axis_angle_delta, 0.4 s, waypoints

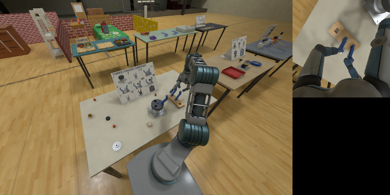R 484 -415 154, 0 0 -100, 99 10 0, 30, tips 0 -24 157, 124 0 138, 0 25 157, -124 0 138. Base. Head -24 47. Camera 14 131 723, 63 -28 -73, -40 -92 0

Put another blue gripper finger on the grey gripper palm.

position: -0.1 -0.2 -4.6; rotation: -0.35 -0.19 0.92 0.4; gripper: 3.0; thumb: 0.0 0.1 0.0; index: 0.0 0.0 0.0; middle: 0.0 -0.1 0.0; ring: 0.0 0.0 0.0
base: 0.0 0.0 0.0
